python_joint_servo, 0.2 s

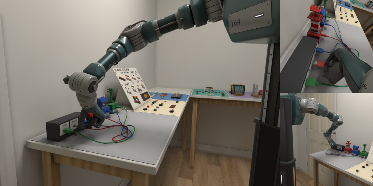R joints 70 34 -109 72 -114 85 13, 548 -283 27, 35 -12 -93, -71 -68 -18, 0, tips 16 36 107, 19 52 108, 7 45 64, -10 43 57, -22 42 52. Torso joints 828. Base. Camera 524 428 281, -27 -95 -15, -96 27 1
arm.servo_j([1.222, 0.597, -1.899, 1.251, -1.993, 1.483, 0.222])
arm.gripper.move(0.000)
arm.move_thumb(0.016, 0.036, 0.107)
arm.move_index(0.019, 0.052, 0.108)
arm.move_middle(0.007, 0.045, 0.064)
arm.move_ring(-0.010, 0.043, 0.057)
arm.move_little(-0.022, 0.042, 0.052)
torso.move(0.828)
base.move(0.000, 0.000, 0.000)

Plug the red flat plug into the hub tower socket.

arm.servo_j([1.224, 0.602, -1.901, 1.257, -1.996, 1.477, 0.204])
arm.move_thumb(0.018, 0.041, 0.105)
arm.move_index(0.020, 0.048, 0.106)
arm.move_middle(0.007, 0.045, 0.065)
arm.move_little(-0.022, 0.042, 0.051)
